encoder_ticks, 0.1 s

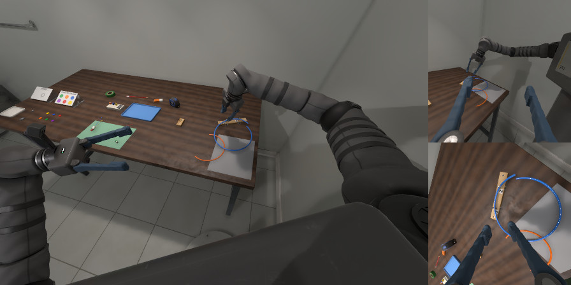R joints 72 41 -72 96 -150 100 90, 644 -217 938, 36 1 -93, -87 -34 -35, 40. L joints 8 32 12 118 -93 102 -83, 406 180 1083, 5 -100 -7, -100 -6 1, 124. Camera 94 -18 1421, 61 -15 -78, -23 -97 0
2868,2516,1232,3137,341,3191,3074,40,2141,2411,2186,3389,987,3212,1105,124

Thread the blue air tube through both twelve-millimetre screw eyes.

2865,2521,1234,3146,339,3188,3079,40,2142,2412,2185,3389,987,3212,1106,124
